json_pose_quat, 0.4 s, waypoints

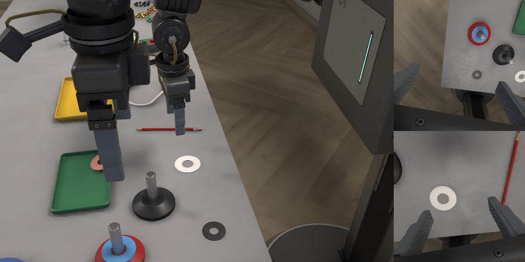R 481 -42 107, 0 0 -100, 19 -98 0, 80. L 551 313 324, 0 0 -100, 0 -100 0, 110. Camera 481 693 603, -5 -81 -59, -100 8 -2
{"right": {"position": [0.481, -0.042, 0.107], "rotation": [0.001, 0.996, 0.094, 0.000], "gripper": 0.080}, "left": {"position": [0.551, 0.313, 0.324], "rotation": [0.000, 1.000, 0.001, 0.000], "gripper": 0.110}}

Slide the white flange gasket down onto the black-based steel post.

{"right": {"position": [0.459, -0.005, 0.060], "rotation": [0.000, 0.992, 0.126, -0.002]}}
